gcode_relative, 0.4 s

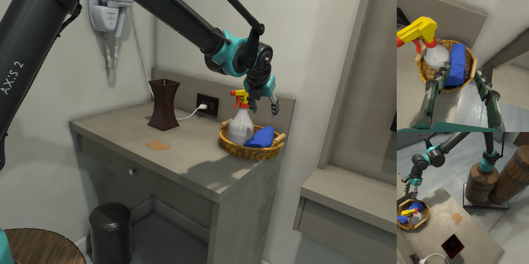R 877 493 183, 41 50 -77, 77 -64 0, 60. Camera 519 -390 462, 14 92 -38, 99 -13 7

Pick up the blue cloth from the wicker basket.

G91 G1 X14.2 Y23.4 Z-34.2
